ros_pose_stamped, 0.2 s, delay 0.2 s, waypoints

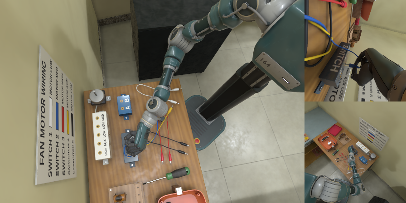R 588 -134 71, 83 -33 -44, 42 90 13, 1, tips 17 34 107, 19 56 108, 6 45 63, -10 43 56, -22 42 51. Base. Camera 578 -34 865, -25 -22 -94, -77 64 6
pose: {position: {x: 0.5879, y: -0.1337, z: 0.0709}, orientation: {x: 0.218, y: 0.821, z: -0.062, w: 0.525}}
gripper: {position: 0.0011}
thumb: {thumb_x: 0.0175, thumb_y: 0.0341, thumb_z: 0.1067}
index: {index_x: 0.0186, index_y: 0.0558, index_z: 0.1078}
middle: {middle_x: 0.0063, middle_y: 0.0447, middle_z: 0.0627}
ring: {ring_x: -0.0100, ring_y: 0.0433, ring_z: 0.0559}
little: {little_x: -0.0218, little_y: 0.0417, little_z: 0.0509}
base: {forward: 0.0000, left: 0.0000, turn_left: 0.000}

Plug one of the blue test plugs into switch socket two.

pose: {position: {x: 0.5874, y: -0.1333, z: 0.0664}, orientation: {x: 0.216, y: 0.821, z: -0.065, w: 0.524}}
gripper: {position: 0.0000}
thumb: {thumb_x: 0.0184, thumb_y: 0.0421, thumb_z: 0.1027}
index: {index_x: 0.0196, index_y: 0.0497, index_z: 0.1046}
middle: {middle_x: 0.0063, middle_y: 0.0440, middle_z: 0.0634}
ring: {ring_x: -0.0101, ring_y: 0.0436, ring_z: 0.0558}
little: {little_x: -0.0211, little_y: 0.0408, little_z: 0.0516}
base: {forward: -0.0002, left: 0.0000, turn_left: 0.000}
